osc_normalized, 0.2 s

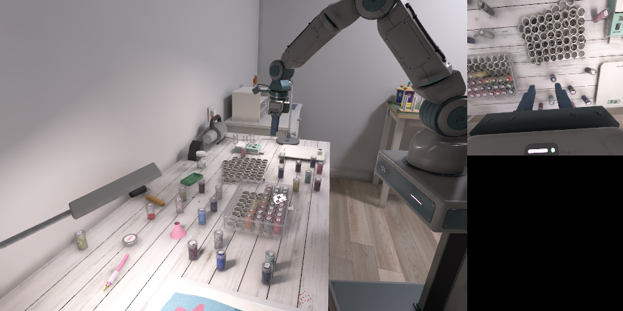R 523 -234 963, 6 -2 -100, -24 -97 0, 40. Base. Camera 629 804 1276, 4 -93 -37, -100 -5 0

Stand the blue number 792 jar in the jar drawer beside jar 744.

[-0.080, -0.042, -0.277, 0.014, 0.032, 0.012, 0.28, 0.000, 0.000, 0.000]
